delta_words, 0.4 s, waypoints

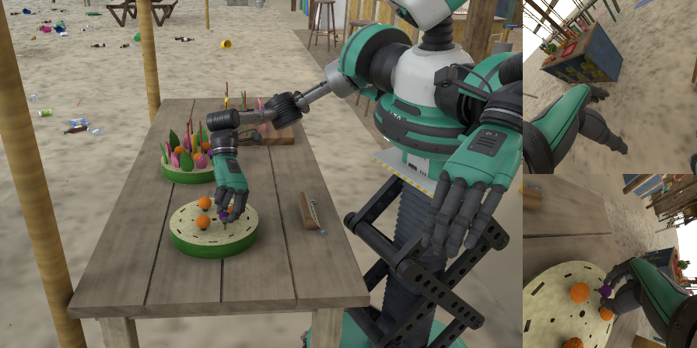R -84 557 890, -33 94 -11, 55 9 -83, 22, tips 15 26 125, 24 63 125, 6 63 125, -10 40 63, -21 39 57. L 261 331 506, 1 100 0, 72 0 69, 96, tips 15 12 123, 21 -106 124, 4 -106 125, -13 -107 122, -28 -104 102. Base. Camera 612, 0 45 89, 100 0 0

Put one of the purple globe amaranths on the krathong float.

R right 1 down 12 tipaway 0 close 15t500503500i500498499m500499500r500500500l500500500 L right 0 B500500500
